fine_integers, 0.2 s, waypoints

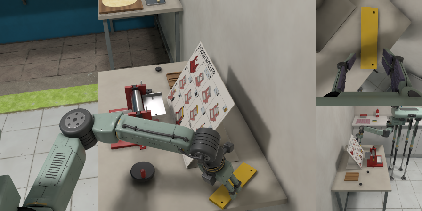R 743 231 55, 31 16 -94, 63 -77 8, 71. Base. Camera 497 -384 889, 7 78 -62, 99 -14 -5
74335,23135,5459,-28668,-10439,-5498,7095,0,0,0

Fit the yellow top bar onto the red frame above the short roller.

77953,25702,6216,-29296,-10351,-2476,7097,-3,7,0
